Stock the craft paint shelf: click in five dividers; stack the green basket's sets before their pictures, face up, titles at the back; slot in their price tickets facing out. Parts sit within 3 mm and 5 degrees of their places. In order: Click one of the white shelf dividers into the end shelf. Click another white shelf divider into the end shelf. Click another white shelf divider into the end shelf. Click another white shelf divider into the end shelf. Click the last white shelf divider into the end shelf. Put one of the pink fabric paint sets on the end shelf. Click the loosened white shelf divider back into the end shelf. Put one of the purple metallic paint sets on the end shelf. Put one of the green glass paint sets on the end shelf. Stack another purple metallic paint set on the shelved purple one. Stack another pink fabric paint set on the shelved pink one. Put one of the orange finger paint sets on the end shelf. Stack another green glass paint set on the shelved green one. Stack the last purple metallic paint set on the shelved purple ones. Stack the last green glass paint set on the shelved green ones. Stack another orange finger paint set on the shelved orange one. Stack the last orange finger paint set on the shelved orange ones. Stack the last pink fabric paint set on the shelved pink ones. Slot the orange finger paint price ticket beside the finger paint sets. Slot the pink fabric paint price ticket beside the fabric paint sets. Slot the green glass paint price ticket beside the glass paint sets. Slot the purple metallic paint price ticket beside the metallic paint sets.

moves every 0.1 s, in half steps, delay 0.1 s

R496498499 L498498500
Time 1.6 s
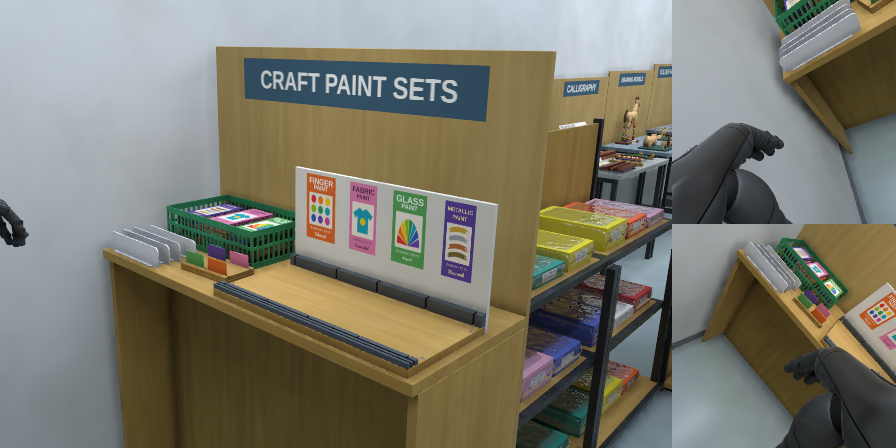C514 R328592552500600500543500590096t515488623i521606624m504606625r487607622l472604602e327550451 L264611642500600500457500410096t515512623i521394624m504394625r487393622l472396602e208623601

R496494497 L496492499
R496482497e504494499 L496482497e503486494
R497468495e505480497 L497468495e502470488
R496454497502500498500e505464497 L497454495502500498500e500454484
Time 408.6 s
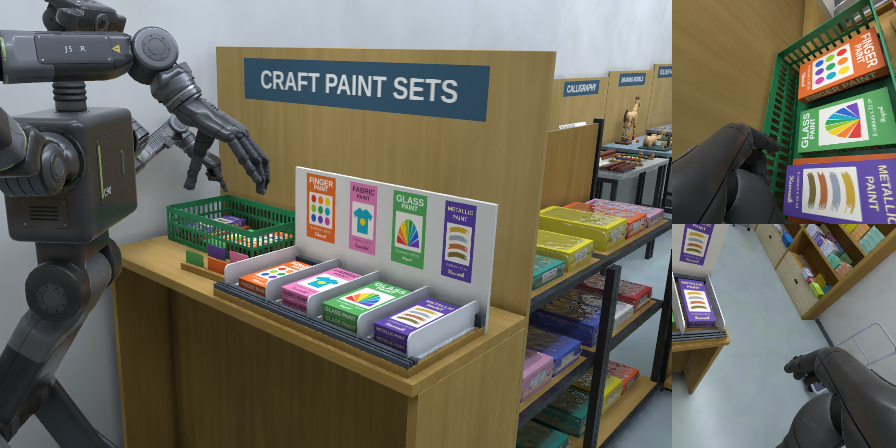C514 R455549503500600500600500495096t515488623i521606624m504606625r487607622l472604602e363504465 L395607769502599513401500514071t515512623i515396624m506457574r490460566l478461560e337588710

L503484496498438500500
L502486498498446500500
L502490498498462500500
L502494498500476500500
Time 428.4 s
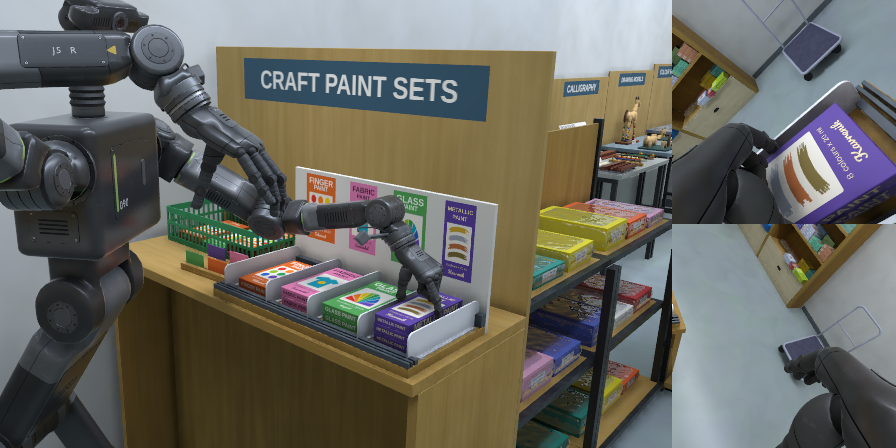C514 R464549471500600500599500486096t515488623i521606624m504606625r487607622l472604602e368505442 L546630575506600507427500568059t516503625i515404625m506455562r490457556l478458551e460593628

Lt500491501i500510501
Lt500499500i500501500
Lt500501500i500499500
L498496502t500501500i500498500
Lt500501500i500498500
Lt500502500i500498500
Lt500504499i500495499m500501504r500501502l500501501
Lt500504499i500497499m500501506r500502506l501503503
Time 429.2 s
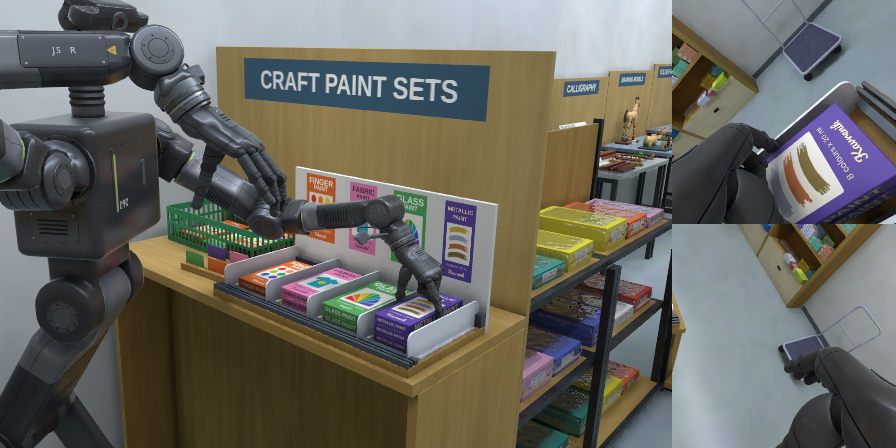C514 R464549471500600500599500486096t515488623i521606624m504606625r487607622l472604602e368505442 L546630575506600507427500568064t515507624i515400625m506455562r490457556l478458551e460593628

Lt500502500i500498500r500501504l501502506
Lm500500506r500503504l501501504
Lt500502500m500500506r500502504l500500502
L497496504l500500502
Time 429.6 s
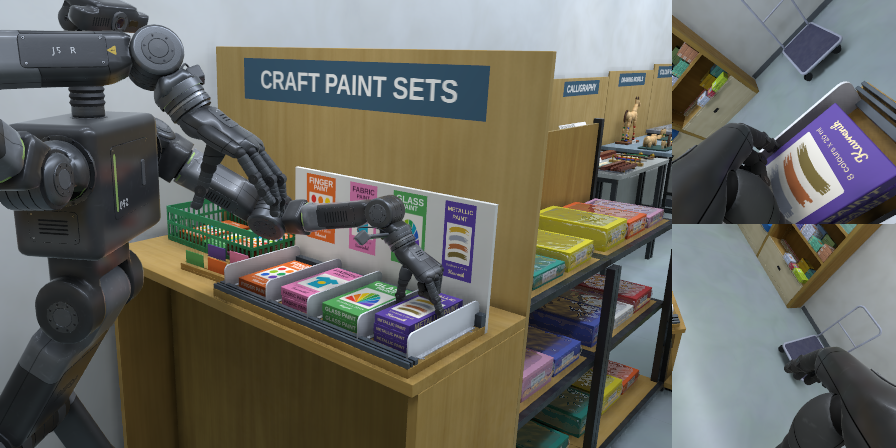C514 R464549471500600500599500486096t515488623i521606624m504606625r487607622l472604602e368505442 L546630575506600507427500568067t515508624i515397625m506456569r490459561l478460556e460593628

L497494504t499502499
L497490504t499503499r500500502
L500484502r500499502l500500502
L500474502
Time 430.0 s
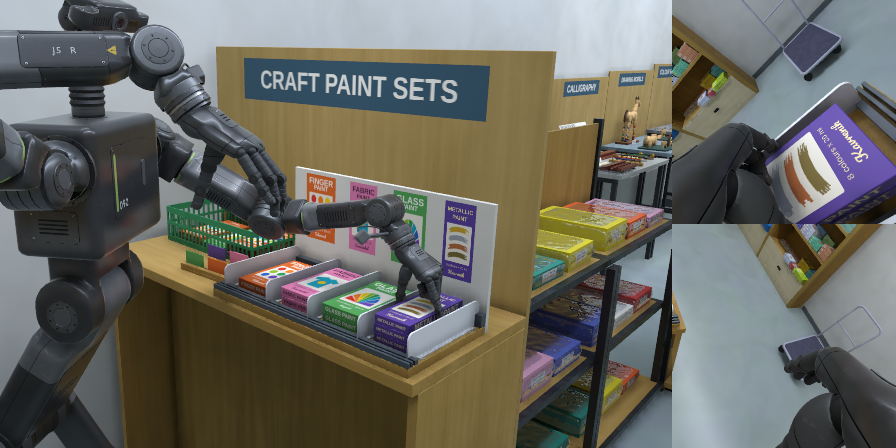C514 R464549471500600500599500486096t515488623i521606624m504606625r487607622l472604602e368505442 L545629575506600507427500568067t515508624i515397625m506456574r490461565l478460557e460593628

L498462502t500504499
L497450504l501500501
L498446502t500501500
L498458502t500499501
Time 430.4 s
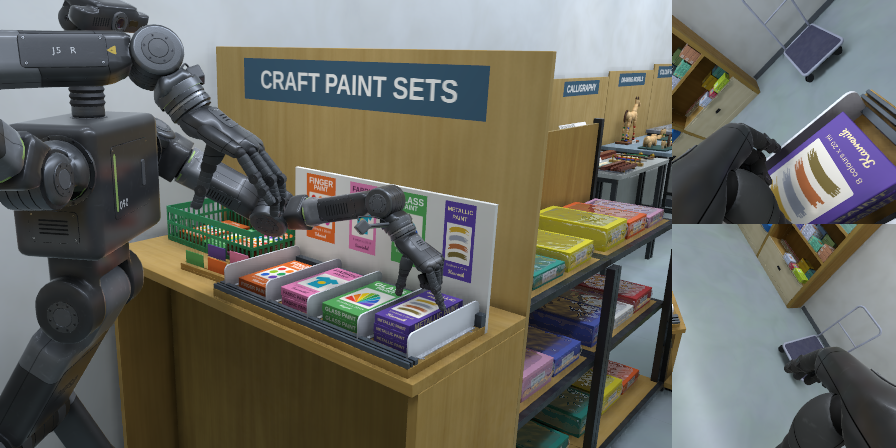C514 R464549471500600500599500486096t515488623i521606624m504606625r487607622l472604602e368505442 L546623575506600507427500568070t515512623i515397625m506456574r490460566l478460559e462591629

L498478502t500498501
hold
hold
hold
hold
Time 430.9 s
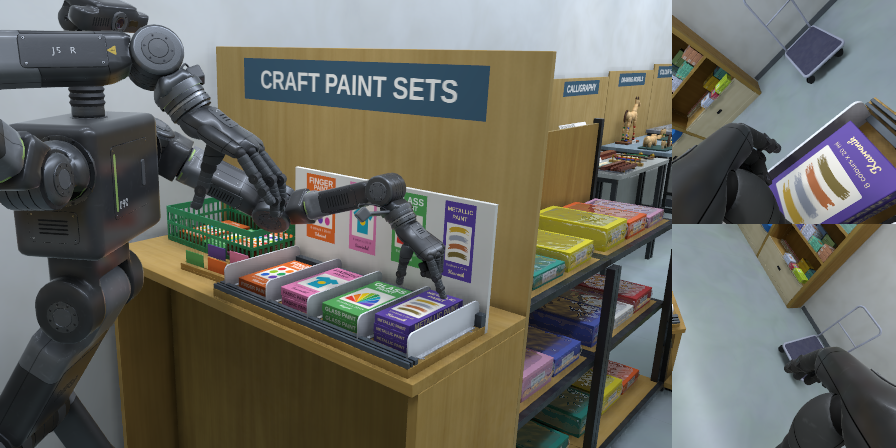C514 R464549471500600500599500486096t515488623i521606624m504606625r487607622l472604602e368505442 L546618575506600507427499568069t515510624i515397625m506456574r490460566l479460560e463589629

Lt500501500i500498500m500500502
Lt500507497i501491496m499497511r500500504l500501501
Lt500516492i504482490m498474535r499491529l500501516
Lt500521486i505476484m497436538r496456548l497481540
Lt501519486i505481487m499421522r498418535l492439539
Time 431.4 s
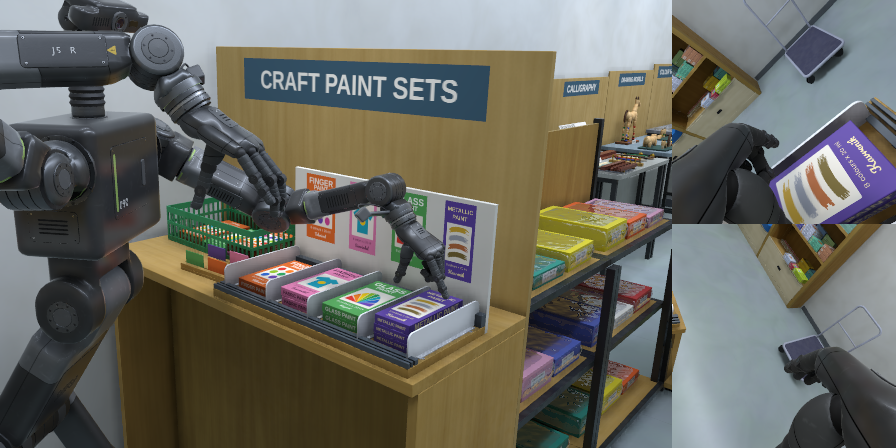C514 R464549471500600500599500486096t515488623i521606624m504606625r487607622l472604602e368505442 L546618575506600507427499568090t515521619i517386620m505445598r489458584l479463569e463589629

Lt499512490i503489490m500441502r499421511l488417510
Lm500472494r500450491l492436489
Lt500502498m500489495r500481491l499471483
Li500499499l502491490
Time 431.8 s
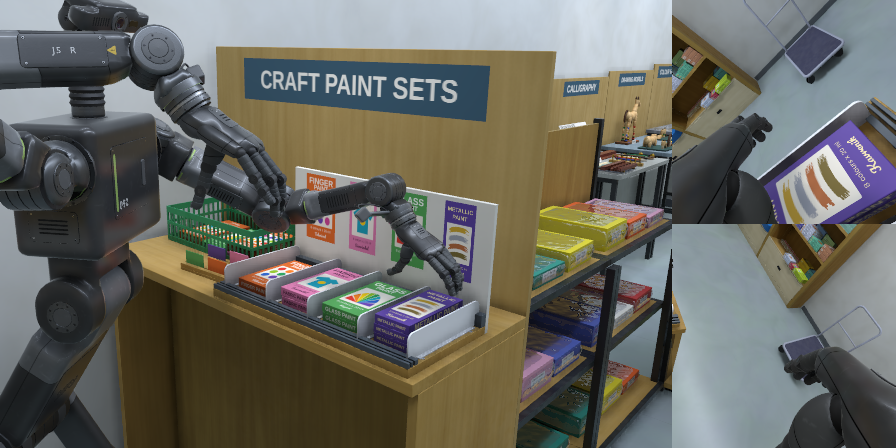C514 R464549471500600500599500486096t515488623i521606624m504606625r487607622l472604602e368505442 L546618575506600507427499568096t514536607i521371607m504374611r488374607l468381591e463589629

L497494504t501495505i500506505m500505505r500506505l504504504
L495488507t500489509i500511510m500512510r500511510l502505505
L485482522t500488509i500511509m500512509r500512509l501505505
L470476542t500489507i500510508m500506504r500505504l500505505
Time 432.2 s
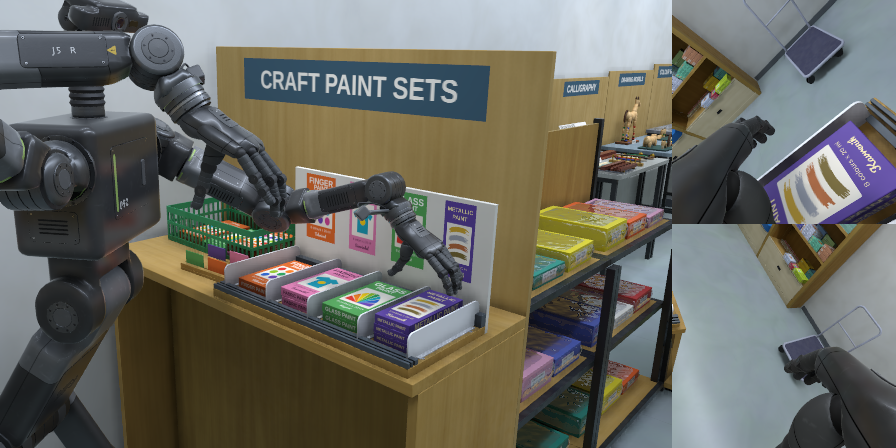C514 R464549471500600500599500486096t515488623i521606624m504606625r487607622l472604602e368505442 L545617575506600507427499568096t515529613i521378614m504379616r487378612l472384593e463589629

L450476568500502500500m500505503r500505503
L435478590t500498502i500505502m500503501
L423484605500504502500t500508495i500502500m500502501r500502501
L418486612t500503498m500501501r500501501
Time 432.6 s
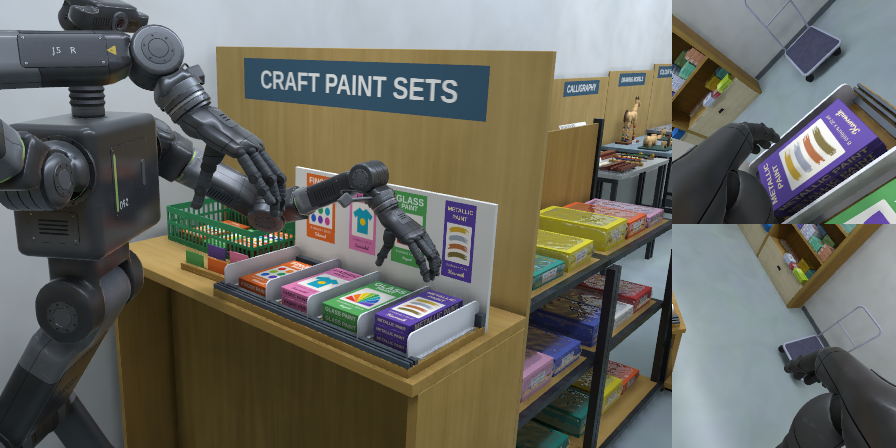C514 R464549471500600500599500486096t515488623i521606624m504606625r487607622l472604602e368505442 L535613589506600507427500569096t515521618i521386619m504385620r488384616l472388596e458592642

L416488614499504504500t500498500i500499500m500500501
L414488613t500497502
L416488612500504502500t500496502
L416488614t500488504i500507503m500505501
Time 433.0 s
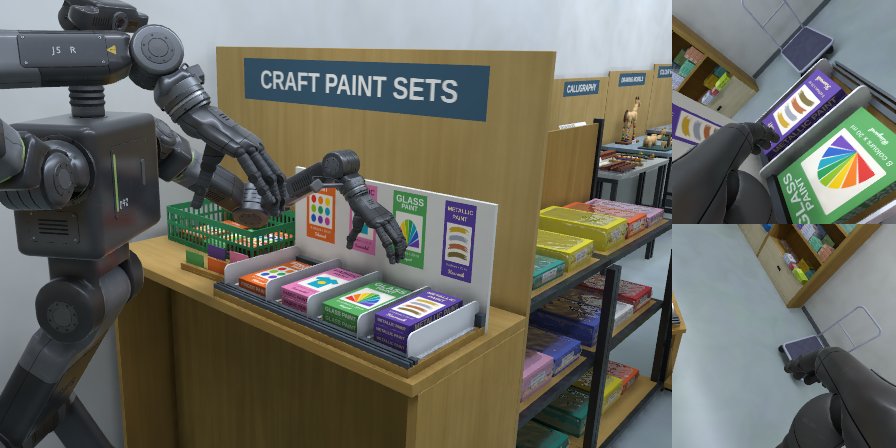C514 R464549471500600500599500486096t515488623i521606624m504606625r487607622l472604602e368505442 L518610611506600507429499570096t515522618i521386619m504385621r488385617l472388597e444595663

L416488614501504504500t499500500i500500501m500501500
L416488614t500501500i500499500m500499500
L416488610t500505498
L418492598500502502500i500499499e391454572
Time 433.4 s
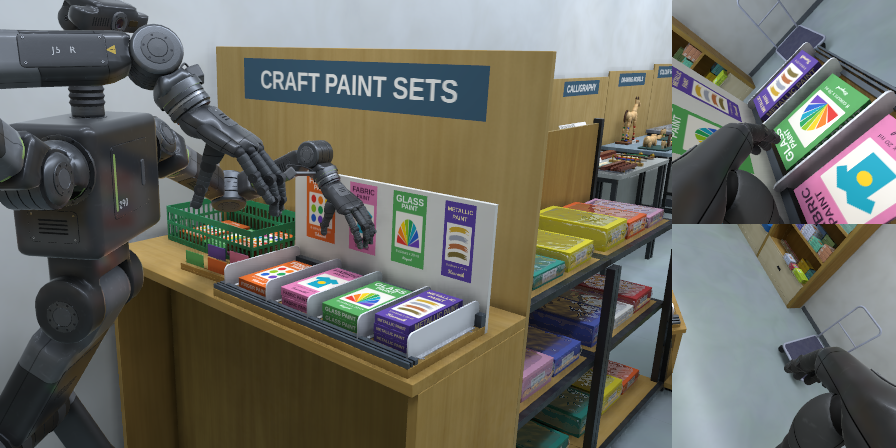C514 R464549471500600500599500486096t515488623i521606624m504606625r487607622l472604602e368505442 L502608634505600507431498572096t515520619i521386620m504386621r488385617l472388597e426591682

L416496583e393480546
L408506568500498502500e393516518
L398516553502494502500e390544493
L386526537501488504500
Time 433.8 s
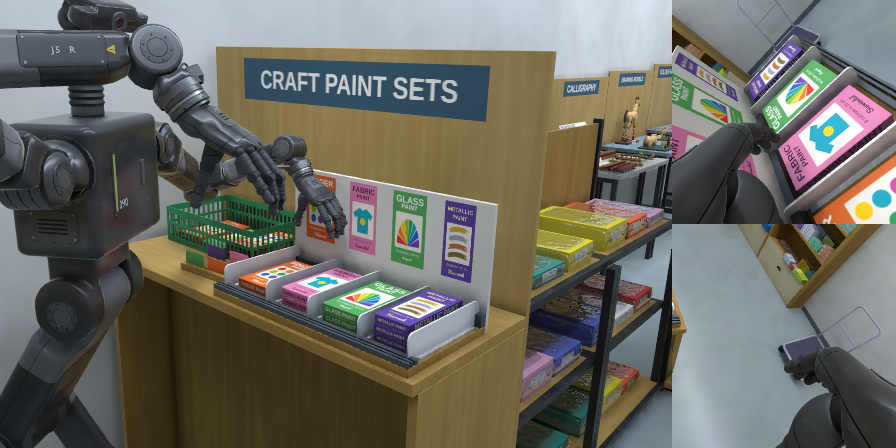C514 R464549472500600500599500486096t515488623i521606624m504606625r487607622l472604602e368505442 L484608649505600507430498572096t515520618i521386619m504385621r488385617l472388597e404587692

L377532528504486503500
L377534532504484503500
L387526543504484503500
L406514566502484502500
